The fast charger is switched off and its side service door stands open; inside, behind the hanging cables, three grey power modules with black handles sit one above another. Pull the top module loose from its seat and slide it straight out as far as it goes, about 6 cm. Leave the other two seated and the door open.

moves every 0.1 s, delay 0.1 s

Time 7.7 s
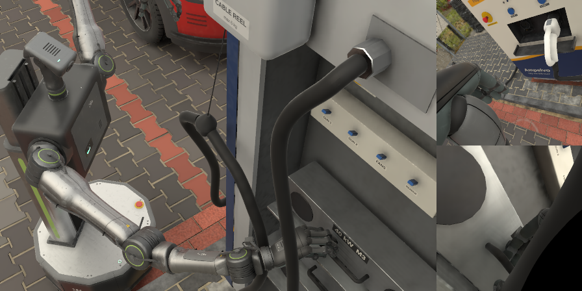C548 R573799423589546503543415532027t518531648i525575649m505575649r485576645l467576630e440823437 L441756643500600500401500517114t518513647i525376648m505376649r485375645l467377622e349728697

R501500501t499506500i500495500m500495500r500495500l500495500
R501500501t499506500i500495500m500495500r500495500l500495500
R501500501t500506500i500495500m500495500r500495500l500495500
Rt500506500i500495500m500495500r500495500l500495500
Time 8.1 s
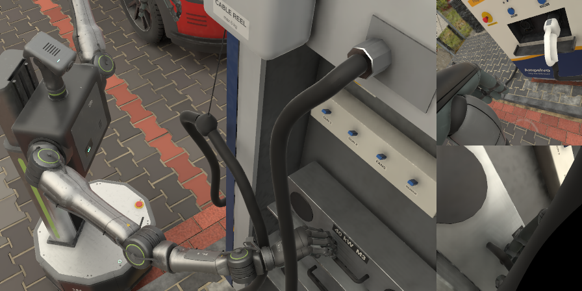C548 R573799423589546503543415532013t518538648i525569649m505569649r485570645l467570630e441823438 L441756643500600500401500517114t518513647i525376648m505376649r485375645l467377622e349728697

Rt500506500i500494500m500494500r500495500l500495500
R499500500t500506500i500494500m500494500r500497500l500496500
R497500498t500506500r500500499
R494500496t500506499m500500499r500501499
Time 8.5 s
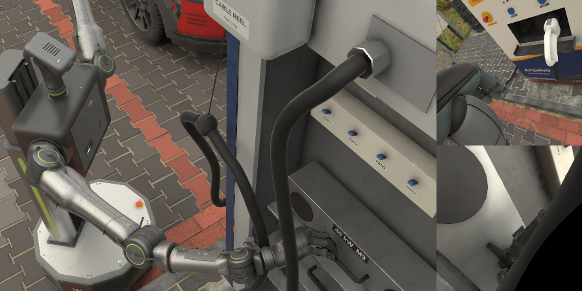C548 R573799423589546503543415532000t518545649i525562650m505564650r485566645l467564630e441823438 L441756643500600500401500517114t518513647i525376648m505376649r485375645l467377622e349728697

R490500493t501508497i500496498m500496497r500498499l500497500
R487500491t502520492i499488495m500491495r500497499l500496500
R483499488t503530486i498480491m501485493r501494498
R478498484t503530485i498478490m501482491r501492497
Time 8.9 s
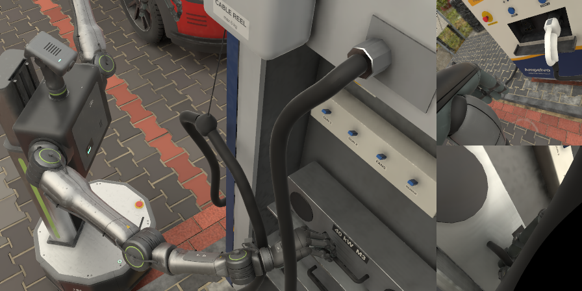C548 R572800423589546504543416532000t519550647i525563650m504567651r485568645l467561630e440824436 L442756644500600500401500517114t518513647i525376648m505376649r485375645l467377622e349728697

R473498480t504531484i498479490m501484492r501494498
R468497477 L495498498
R466497475
R471497477
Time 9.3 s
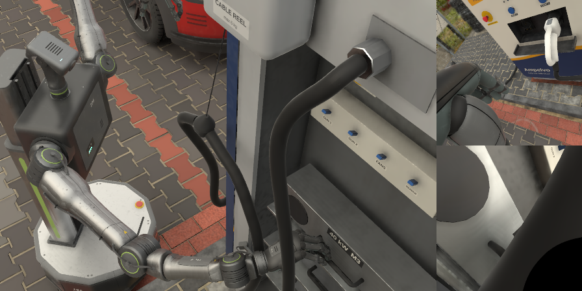C548 R566800419589546503543416532000t518551647i520563649m504567652r485568645l467560630e436827432 L442756644500600500401500517114t518513647i525376648m505376649r485375645l467377622e349728697

R478497482
R487497489
R490498491 L500500500
R491498491
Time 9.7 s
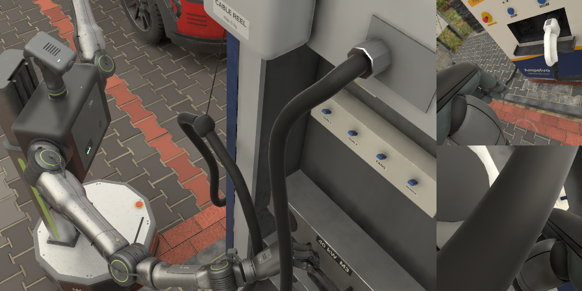C548 R560800414589546503542415532000t518550647i520562649m504566651r485567645l467560630e430830427 L441756644500600500401500517114t518513647i525376648m505376649r485375645l467377622e349728697

R490497491
R490497491
L497498499
R491497492
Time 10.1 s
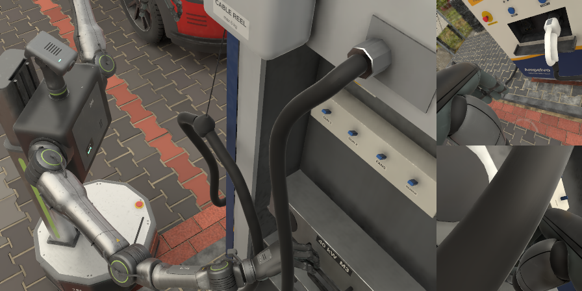C548 R560800414589546503542415532000t518551647i520563649m504567651r485568645l467560630e430831426 L442756644500600500401500517114t518513647i525376648m505376649r485375645l467377622e349728697

hold
R491497491
hold
hold
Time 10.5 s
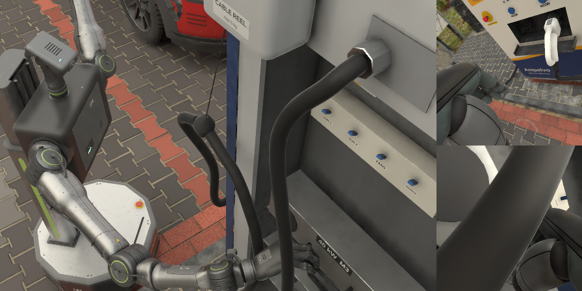C548 R560800414589546503542415532000t518551647i520563649m504567651r485568645l467560630e429831426 L442756644500600500401500517114t518513647i525376648m505376649r485375645l467377622e349728697

R492497492
hold
R491497492t503523489i503483493m501489494r501496498
Rt501508497i501495498m500496498r500499499
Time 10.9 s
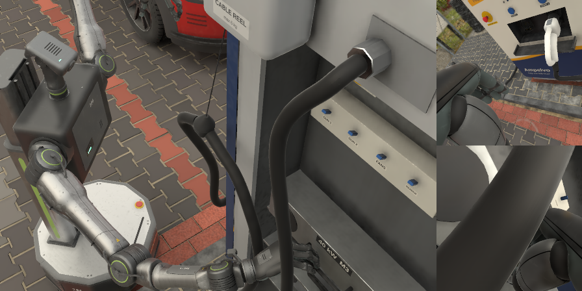C548 R560800414589546503542415532000t518551647i521563649m504567652r485568645l467560630e429831426 L442756644500600500401500517114t518513647i525376648m505376649r485375645l467377622e349728697

R490496492t500499500i499500500m499500500r500501500
R488495492i499500500m500499500l500501500
R486494492t499499500i499499499m500499499l500502500
R485494494498501499500t499500500m501497498r500501500l500502500
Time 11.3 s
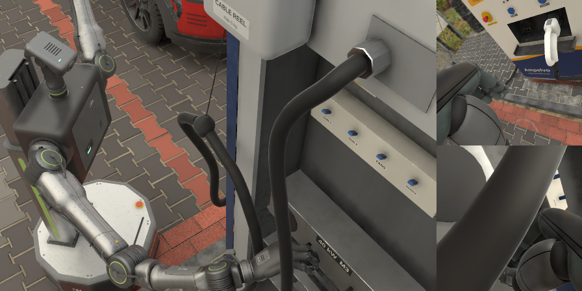C548 R558799413589546503543415532006t519548647i520571651m504573654r485569645l467560630e429831426 L441756644500600500401500517114t518513647i525376648m505376649r485375645l467377622e349728697

R484494496494501498500t499499499i500495497m501497497r500503500l500504500 L498499499
R481493499490501497500t500494500i501499498m501504498r500506500l500506500
R476491501486500497500t500489500i503504498m500508499r500508500l499513500
R465483502483498497500t500486501i503509499m500508499r500510500l500512500
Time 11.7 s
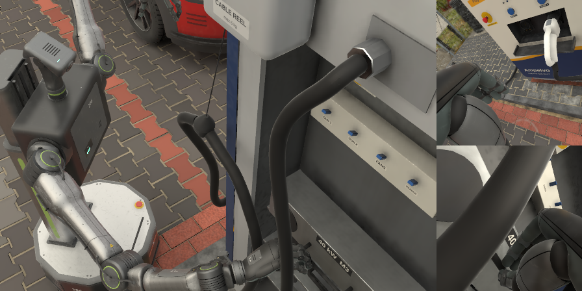C548 R553797411590544498541417538010t518544647i520570649m505573651r485573645l467566630e425833423 L441756643500600500401500517114t518513647i525376648m505376649r485375645l467377622e349728697

R453479501481497499500t500486501i503510500m500507498r500510500l500515500
R444480495484496500500t500487501i503511501m500508499r500511500l501513500
R440485489487496502500t500488500i502511501m500510499r500511500l500513500
R445491483492497503500t500492500i501509501m500508500l500511500
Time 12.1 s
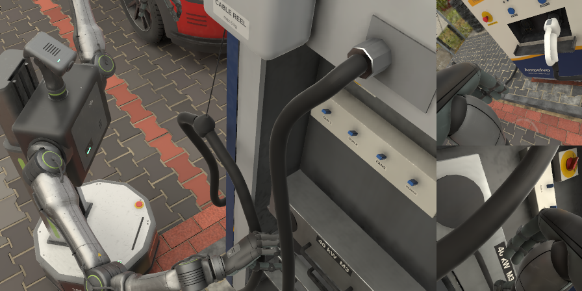C548 R535790410591541492538427557041t518526648i524585649m505585649r485589645l468586630e409832411 L441756643500600500401500517114t518513647i525376648m505376649r485375645l467377622e349728697

R452494480495499503500r500503499
R463496482i500502500r500499500
R473497486498500502500
R484497492
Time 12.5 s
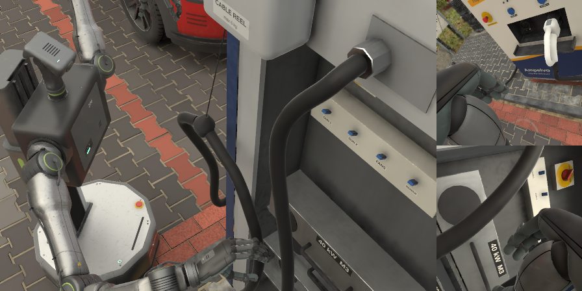C548 R522789404590543491539430560050t518522648i525590650m505590649r485591645l467593630e398829404 L441755643500600500401500517114t518513647i525376648m505376649r485375645l467377622e349728697

hold
hold
hold
hold
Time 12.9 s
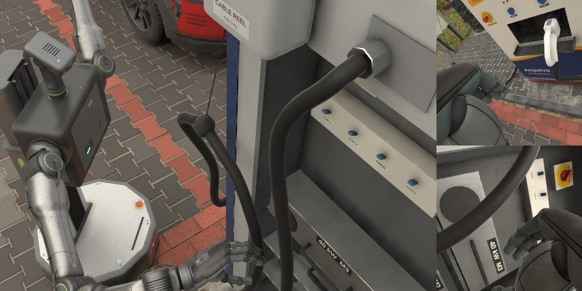C548 R520789402590544490540431561051t518521648i525590649m505590649r485590645l467593630e394828402 L441756643500600500401500517114t518513647i525376648m505376649r485375645l467377622e349727697

hold
hold
R498498501
R498497502
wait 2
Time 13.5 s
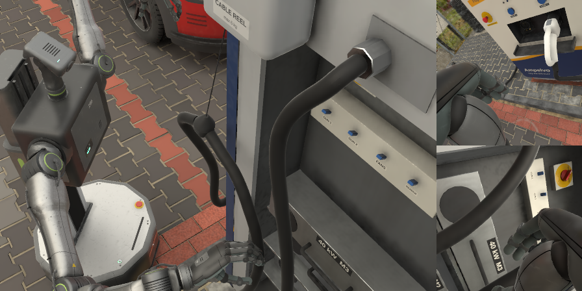C548 R519789402589544490540431561051t518521648i525590649m505590649r485590645l467593630e394828401 L441756643500600500401500517114t518513647i525376648m505376649r485375645l467377622e349728697

hold
hold
hold
hold
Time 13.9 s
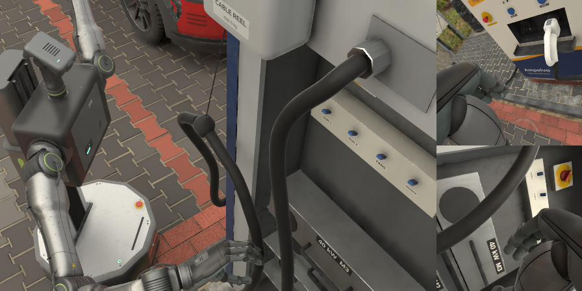C548 R519788402589544490540431561051t518521648i525590649m505590649r485590645l467593630e394827401 L441756643500600500401500517114t518513647i525376648m505376649r485375645l467377622e349728697

hold
hold
hold
hold
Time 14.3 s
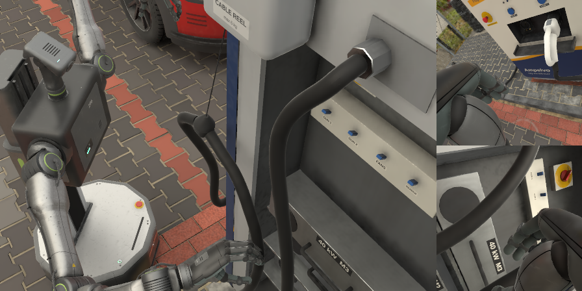C548 R519788402589544490540431561051t518521648i525590649m505590649r485590645l467593630e394827401 L441756643500600500401500517114t518513647i525376648m505376649r485375645l467377622e349728697

done
